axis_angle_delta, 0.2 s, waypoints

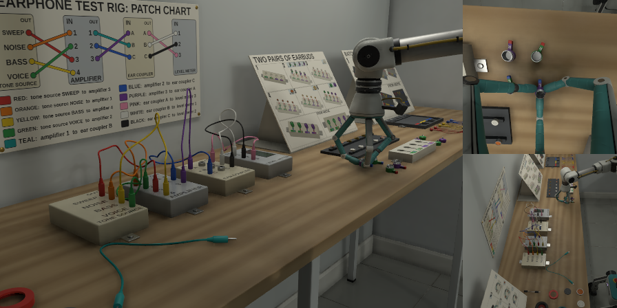R 523 -546 -15, 0 0 -100, 46 89 0, 15, tips 0 -13 167, 12 7 167, -12 7 167. Base. Camera 66 516 318, 62 -75 -25, -77 -64 0

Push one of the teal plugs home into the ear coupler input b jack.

position: 0.0 0.0 -0.5; rotation: -0.09 -0.09 0.99 0.4; gripper: 0.0; thumb: 0.0 0.4 -0.1; index: -0.5 -0.2 -0.2; middle: 0.5 -0.2 -0.2
base: 0.0 0.0 0.0
